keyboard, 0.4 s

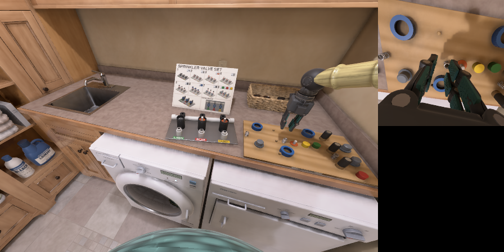R 493 444 533, -1 100 0, 91 1 -42, 26. Base. Camera 558, 0 65 76, 100 0 0

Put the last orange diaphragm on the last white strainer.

> d57 f26 s19 e4
